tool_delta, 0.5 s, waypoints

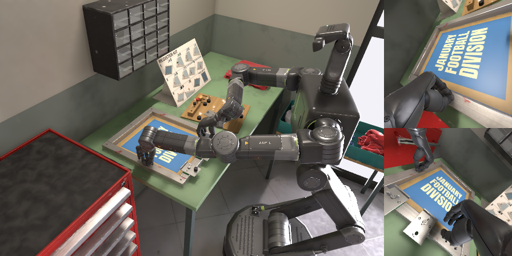R 106 883 1053, 0 100 -1, -91 0 41, 16, tips 15 31 124, 21 63 125, 4 62 125, -13 63 121, -28 65 109. L -142 936 934, 4 99 -16, 33 -16 -93, 0, tips 13 -47 122, 21 -44 123, 5 -49 124, -12 -51 122, -28 -88 110. Base. Camera 975, 3 61 79, 100 -5 0

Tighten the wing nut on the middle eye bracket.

R518496501502504455495t500501500i500499500m500499500r501499500l500499500 L502502519499501500501t508464476i498517490m500510495r500500500l500501501 B500500500
